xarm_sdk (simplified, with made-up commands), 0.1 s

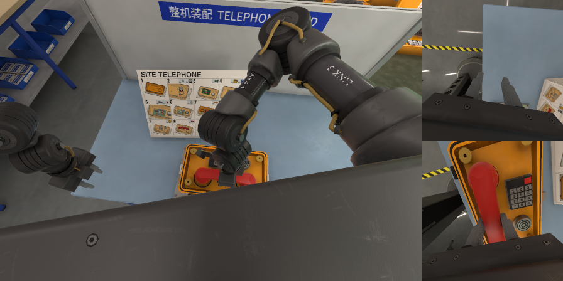R 271 -88 944, 0 0 -100, 95 -30 0, 35. L 329 341 971, 0 0 -100, 90 -44 0, 40. Base. Camera 111 -9 1559, 44 -8 -89, -17 -99 0
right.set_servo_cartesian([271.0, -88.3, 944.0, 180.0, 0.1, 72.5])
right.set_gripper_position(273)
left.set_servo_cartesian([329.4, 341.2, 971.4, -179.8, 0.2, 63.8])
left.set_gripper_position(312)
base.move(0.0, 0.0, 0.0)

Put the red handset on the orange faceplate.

right.set_servo_cartesian([270.3, -87.0, 934.9, 180.0, 0.1, 73.0])
right.set_gripper_position(161)
left.set_servo_cartesian([329.8, 340.5, 971.7, -179.8, 0.2, 63.8])
base.move(0.1, 0.0, 0.0)
